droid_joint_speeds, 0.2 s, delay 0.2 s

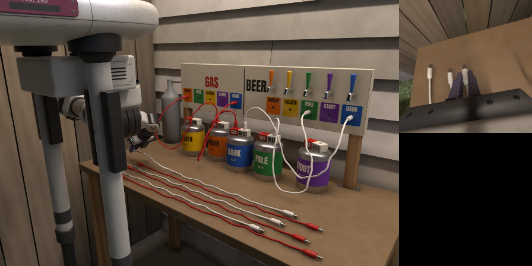R joints -89 92 111 101 135 84 -112, 615 483 63, -1 70 -71, 100 0 -1, 12. Torso joints 649. Base. Camera -215 -724 539, 71 65 -27, 67 -74 -1

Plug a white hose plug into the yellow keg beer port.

[-0.40, -0.05, -0.50, -0.35, -1.50, 0.25, 1.03, 1.00, 0.000, 0.000, 0.000, 0.00]
